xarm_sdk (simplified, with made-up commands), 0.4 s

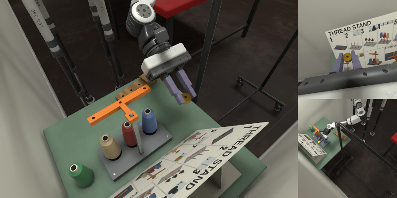R 895 168 1041, 86 10 -50, 12 -99 1, 24. Base. Camera 1108 -9 1379, -58 22 -79, 43 90 -7
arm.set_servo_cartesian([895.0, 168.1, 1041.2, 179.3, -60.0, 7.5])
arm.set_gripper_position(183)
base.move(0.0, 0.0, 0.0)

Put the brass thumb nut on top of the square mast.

arm.set_servo_cartesian([883.4, 74.7, 1072.3, 179.1, -60.7, 7.6])
arm.set_gripper_position(0)
base.move(0.1, -0.1, 0.0)
